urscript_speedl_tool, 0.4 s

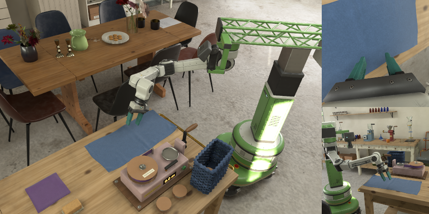R -103 1040 1140, -29 90 -31, -76 -42 -50, 55. Camera 1966, 3 63 78, 100 -5 0

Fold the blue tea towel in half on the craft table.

speedl(in_tool([-0.032, -0.086, -0.038, 0.25, 0.04, -0.66]), a=5)
rq_move(117)
